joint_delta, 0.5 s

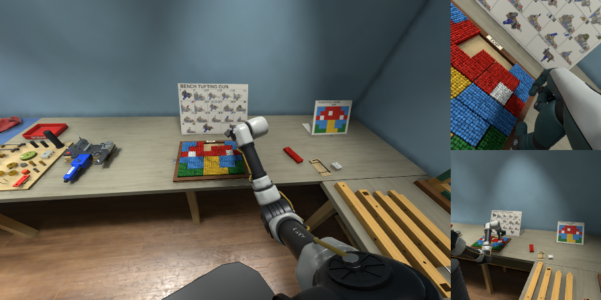R joints 36 20 96 12 -88 11, 588 -363 89, 0 0 -100, 98 -20 1, 29, tips 16 16 107, 16 77 108, 6 44 74, -10 40 66, -21 39 60. Torso joints 258. Base. Head -26 38. Camera 124 -40 600, 64 -34 -69, -43 -90 5

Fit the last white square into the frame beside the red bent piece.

R515617467680526408501t501500499i500501500m500500499r500500500l500500500 B500500500
